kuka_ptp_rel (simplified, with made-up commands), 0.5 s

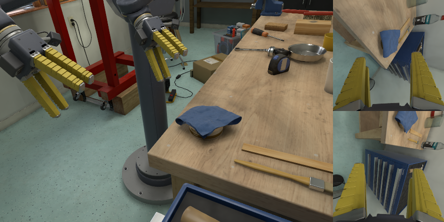R joints 63 68 -59 97 -102 69 -127, 642 -401 174, 43 48 -76, 60 48 65, 108. L joints 112 -17 -126 109 -148 98 -156, 542 -118 138, 75 15 -64, 63 13 77, 104. Camera 1138 -398 429, -77 32 -55, 43 90 -7

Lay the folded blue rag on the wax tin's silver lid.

L: PTP_REL {A1 1.16, A2 0.21, A3 1.06, A4 0.80, A5 0.80, A6 0.50, A7 -0.42}
L: GRIP(110.2)
